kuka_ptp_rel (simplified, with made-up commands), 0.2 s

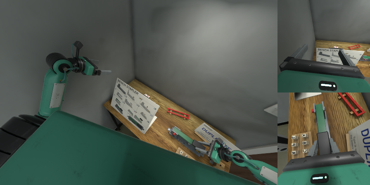R joints 30 77 -86 110 -78 15 -66, 358 -333 90, 23 57 -79, 93 -37 0, 41. L joints 1 42 25 137 -119 83 -4, 493 374 474, 77 -29 -57, -41 -91 -9, 110. Torso joints 892. Base. Camera 124 23 835, 57 20 -80, 32 -95 0

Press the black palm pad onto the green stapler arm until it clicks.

R: PTP_REL {A1 0.15, A2 0.30, A3 -0.04, A4 0.39, A5 -0.34, A6 0.05, A7 0.44}
R: GRIP(1.4)
L: PTP_REL {A1 -0.09, A2 -0.05, A3 0.06, A4 0.06, A5 -0.01, A6 -0.02, A7 -0.03}
